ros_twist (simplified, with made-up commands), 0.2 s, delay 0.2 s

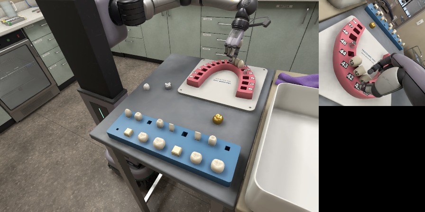R 181 -553 61, -1 0 -100, -98 18 1, 15, tips 13 21 105, 13 58 106, 6 37 53, -8 35 48. Base. Camera -553 -708 477, 58 46 -67, 52 -84 -13

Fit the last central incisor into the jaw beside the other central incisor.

twist: {linear: {x: -0.161, y: 0.026, z: 0.062}, angular: {x: 0.00, y: 0.00, z: 0.07}}
gripper: {position: 0.018}
thumb: {thumb_x: 0.000, thumb_y: 0.006, thumb_z: 0.000}
index: {index_x: -0.005, index_y: -0.003, index_z: 0.000}
middle: {middle_x: -0.001, middle_y: -0.001, middle_z: 0.018}
ring: {ring_x: 0.000, ring_y: 0.000, ring_z: 0.006}
cmd_vel: {linear: {x: 0.000, y: 0.000}, angular: {z: 0.00}}
